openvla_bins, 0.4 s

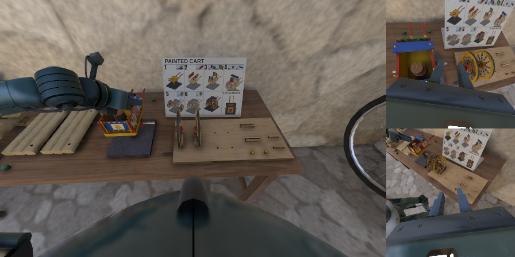R 392 -47 271, -58 5 81, 65 -57 50, 30. L -197 -90 474, 25 -7 97, 94 24 -23, 32. Base. Head 0 48. Camera 545, 0 -67 -74

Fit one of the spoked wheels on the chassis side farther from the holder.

128 128 128 128 128 128 70 192 152 140 126 108 107 74 128 128 128 128 128
